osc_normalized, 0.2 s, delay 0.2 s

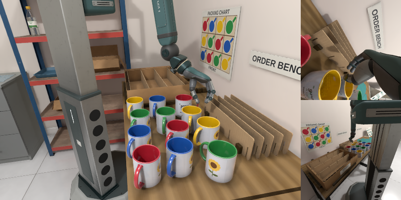R 132 -583 137, -32 -32 -89, 59 -80 8, 18, tips 15 31 124, 21 63 125, 4 63 125. Base. Camera -487 -880 442, 67 62 -41, 67 -74 -5

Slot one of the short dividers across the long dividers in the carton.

[0.081, -0.169, -0.021, -0.059, 0.131, 0.125, 0.62, 0.000, 0.000, 0.000, 0.000, 0.000, 0.000, 0.000, 0.000, 0.000, 0.000, 0.000, 0.000]
